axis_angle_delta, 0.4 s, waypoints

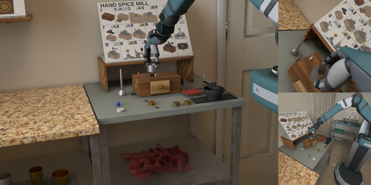R 265 -644 973, 0 0 -100, 28 -96 0, 44, tips 16 17 124, 21 76 126, 3 77 125. Base. Camera 668 751 1273, -23 -93 -28, -97 25 -5

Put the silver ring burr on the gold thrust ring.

position: -2.1 -2.7 -0.7; rotation: -0.21 0.04 -0.98 2.1; gripper: 2.9; thumb: 0.1 2.9 -0.8; index: 0.0 -2.0 -0.5; middle: 0.1 -1.1 -0.3
base: 0.0 0.0 0.0
